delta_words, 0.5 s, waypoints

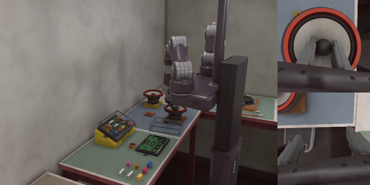R 451 662 1854, -34 93 12, 31 -1 95, 94. L 253 729 1787, 31 81 49, 84 0 -54, 35. Base. Camera 828, -1 32 95, 100 2 0

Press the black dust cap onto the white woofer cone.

R right 0 L right 2 down 4 away 4 tipnear 8 tipleft 5 close 10 B500500500
